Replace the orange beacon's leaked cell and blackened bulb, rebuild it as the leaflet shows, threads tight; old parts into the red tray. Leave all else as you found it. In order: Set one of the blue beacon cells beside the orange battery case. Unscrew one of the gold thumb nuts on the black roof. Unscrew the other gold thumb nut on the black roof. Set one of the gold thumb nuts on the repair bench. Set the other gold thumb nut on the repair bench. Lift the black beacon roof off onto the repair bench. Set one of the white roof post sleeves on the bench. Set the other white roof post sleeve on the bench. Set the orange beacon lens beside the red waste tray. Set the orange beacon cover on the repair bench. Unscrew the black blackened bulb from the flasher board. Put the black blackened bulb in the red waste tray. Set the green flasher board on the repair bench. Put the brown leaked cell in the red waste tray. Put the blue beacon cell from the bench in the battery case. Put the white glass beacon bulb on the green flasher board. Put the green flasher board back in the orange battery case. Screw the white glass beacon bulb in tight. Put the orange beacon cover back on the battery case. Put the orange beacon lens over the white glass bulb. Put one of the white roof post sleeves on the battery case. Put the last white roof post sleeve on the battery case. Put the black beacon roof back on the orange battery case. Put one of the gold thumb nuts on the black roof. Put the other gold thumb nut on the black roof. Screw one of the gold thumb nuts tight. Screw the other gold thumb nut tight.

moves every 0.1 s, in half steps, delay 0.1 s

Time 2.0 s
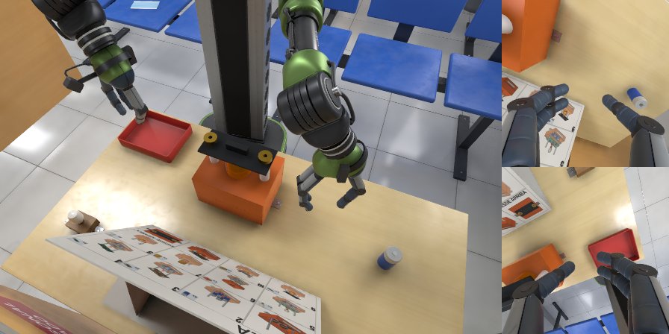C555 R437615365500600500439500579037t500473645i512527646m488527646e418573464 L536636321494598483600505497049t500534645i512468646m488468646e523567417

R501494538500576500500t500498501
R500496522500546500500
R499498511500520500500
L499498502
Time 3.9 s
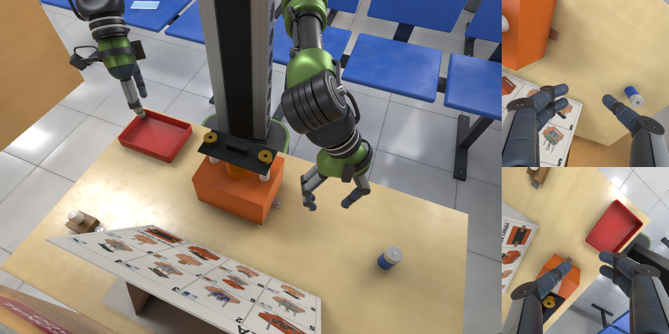C555 R444614368501600500469501595040t500471646i512528646m488528646e428575468 L543635318495598483600505496049t500534645i512467646m488467646e532567413

B505555496
B505556495
B505554495
B505548496
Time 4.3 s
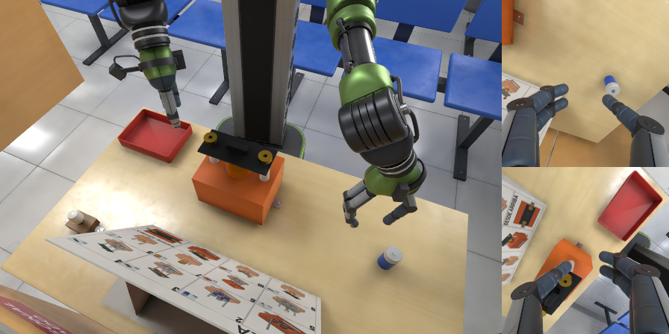C555 R464614360500600500471500596040t500471646i512528646m488528646e449575461 L562636310494598483600506495049t500534645i512467646m488467646e553567405

B504538497
B502525498
B501512499
hold
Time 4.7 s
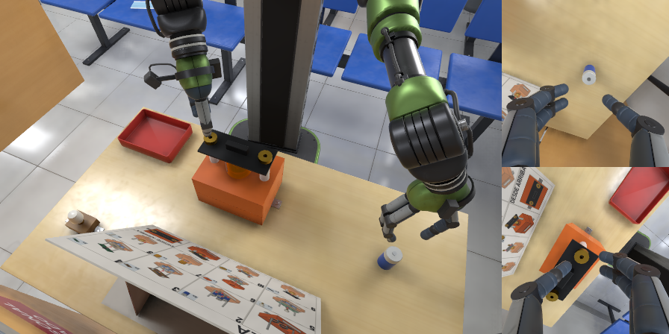C555 R476614355500600500471500596040t500471646i512528646m488528646e460575458 L574636304493598483600506494049t500534645i512467646m488467646e563567401

hold
hold
hold
hold
